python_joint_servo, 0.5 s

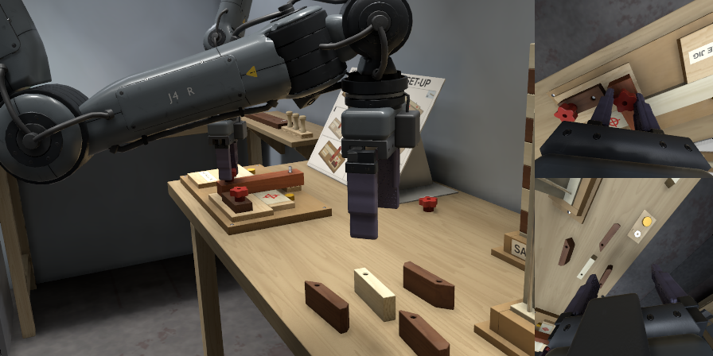R joints 12 -4 -27 97 6 -110 22, 451 -49 999, 0 0 -100, 0 -100 0, 94. L joints -28 93 -74 118 14 -25 95, -17 462 884, 0 0 -100, -17 99 0, 36. Torso joints 756. Base. Camera 610 -675 1222, -41 87 -27, 91 41 -6
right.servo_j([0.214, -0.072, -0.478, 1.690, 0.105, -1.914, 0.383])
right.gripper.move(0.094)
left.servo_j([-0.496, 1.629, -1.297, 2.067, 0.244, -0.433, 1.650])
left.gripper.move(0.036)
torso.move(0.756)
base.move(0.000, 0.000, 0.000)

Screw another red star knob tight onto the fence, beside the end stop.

left.servo_j([-0.518, 1.627, -1.282, 2.066, 0.253, -0.435, 0.560])
left.gripper.move(0.026)
